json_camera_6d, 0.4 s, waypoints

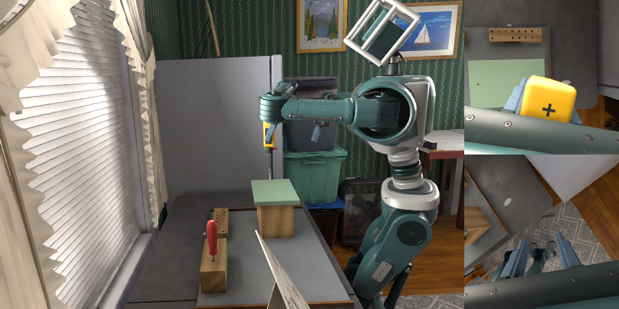R 411 -77 1673, -30 95 11, 38 2 92, 44. L 149 -70 1357, -32 90 31, 25 -23 94, 42. Base. Camera 1351, -4 -97 -23
{"right": {"position": [0.411, -0.077, 1.673], "rotation": [-0.874, -0.321, 0.366, 0.380, 0.018, 0.925], "gripper": 0.044}, "left": {"position": [0.149, -0.070, 1.357], "rotation": [-0.913, -0.378, 0.152, 0.252, -0.233, 0.939], "gripper": 0.042}, "base": [0.000, 0.000, 0.000]}

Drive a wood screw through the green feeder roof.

{"right": {"position": [0.411, -0.077, 1.673], "rotation": [-0.874, -0.321, 0.366, 0.380, 0.018, 0.925], "gripper": 0.044}, "left": {"position": [0.152, -0.059, 1.359], "rotation": [-0.911, -0.380, 0.160, 0.261, -0.232, 0.937], "gripper": 0.032}, "base": [0.000, 0.000, 0.000]}
